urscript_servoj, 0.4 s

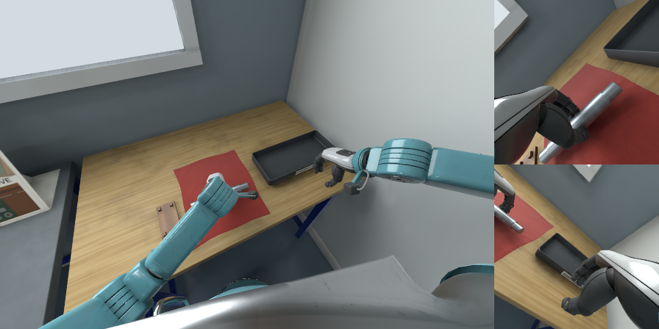R joints 9 83 -25 141 37 -58 58, 372 -301 974, 3 1 -100, 99 14 3, 36, tips 15 21 124, 21 72 126, 4 73 125. L joints 23 2 -52 106 -18 -97 57, 423 14 877, 2 0 -100, -98 -18 -2, 20, tips 15 -29 124, 21 -64 125, 4 -65 125. Torso joints 359. Base. Head -12 52. Camera 126 -16 1408, 61 -12 -78, -20 -98 0
servoj([0.1638, 1.4457, -0.4366, 2.4620, 0.6496, -1.0159, 1.0070]) # right
rq_move(158) # right
set_thumb([0.015, 0.021, 0.124]) # right
set_index([0.021, 0.072, 0.126]) # right
set_middle([0.004, 0.073, 0.125]) # right
servoj([0.4080, 0.0300, -0.8994, 1.8447, -0.3169, -1.6899, 1.0020]) # left
rq_move(202) # left
set_thumb([0.015, -0.029, 0.124]) # left
set_index([0.021, -0.064, 0.125]) # left
set_middle([0.004, -0.065, 0.125]) # left
set_torso([0.359])
set_base([0.000, 0.000, 0.0000])
set_head([-0.2023, 0.9003])

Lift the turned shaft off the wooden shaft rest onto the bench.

servoj([0.3536, 0.9562, -0.6363, 2.3984, 0.4446, -1.3320, 0.8317]) # right
rq_move(166) # right
set_thumb([0.015, 0.022, 0.124]) # right
set_index([0.021, 0.071, 0.126]) # right
set_middle([0.004, 0.071, 0.125]) # right
servoj([0.4003, 0.0319, -0.9026, 1.8270, -0.3210, -1.6684, 1.0119]) # left
rq_move(242) # left
set_thumb([0.018, -0.055, 0.115]) # left
set_index([0.020, -0.047, 0.119]) # left
set_middle([0.004, -0.055, 0.121]) # left
set_base([0.000, 0.000, 0.0002])
